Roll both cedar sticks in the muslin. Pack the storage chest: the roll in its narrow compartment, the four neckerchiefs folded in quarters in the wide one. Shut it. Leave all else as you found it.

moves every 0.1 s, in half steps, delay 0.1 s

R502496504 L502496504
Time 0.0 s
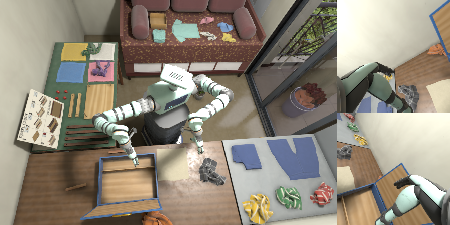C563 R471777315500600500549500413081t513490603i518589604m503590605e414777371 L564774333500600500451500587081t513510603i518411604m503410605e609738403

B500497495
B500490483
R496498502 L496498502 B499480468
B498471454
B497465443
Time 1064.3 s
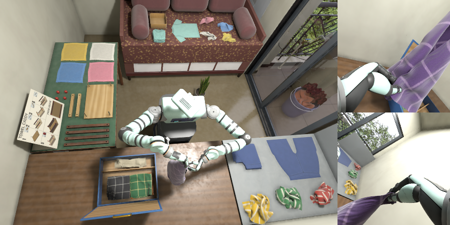C563 R544756300545581462578444472000t513539605i520544606m503539606e456779350 L558822312403521508504483598000t513469606i519459605m503460607e669816362

Lt501483494i498511495m501507496
Lt502480492i497513494m501508496
hold
hold
hold
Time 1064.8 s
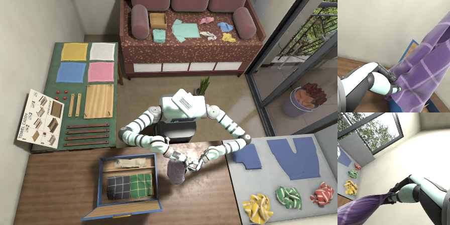C563 R544756300545581462578444472000t513539605i520544606m503539606e456779350 L558822312403521508504483598000t513467605i519460605m502461606e669816362

hold
hold
hold
hold
hold
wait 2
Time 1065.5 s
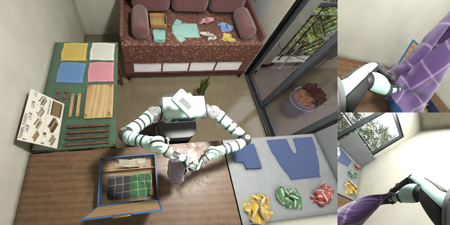C563 R544756300545581462578444472000t513539605i520544606m503539606e456779350 L558822312403521508504483598000t513467605i519460605m502461606e669816362

hold
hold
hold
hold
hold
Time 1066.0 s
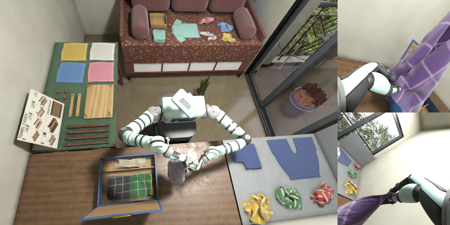C563 R544756300545581462578444472000t513539605i520544606m503539606e456779350 L558822312403521508504483598000t513467605i519460605m502461606e669816362

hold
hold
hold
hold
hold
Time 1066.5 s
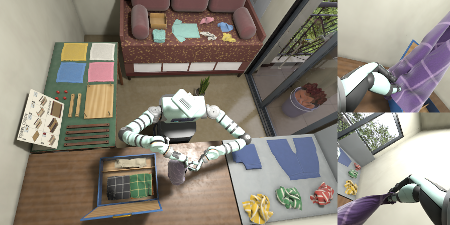C563 R544756300545581462578444472000t513539605i520544606m503539606e456779350 L558822312403521508504483598000t513467605i519460605m502461606e669816362

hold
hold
R500498502502506502500 L514494503500500494500
R502498500504510504500 L530490502499500486500
R504498500506514506500 L546484501497502478500
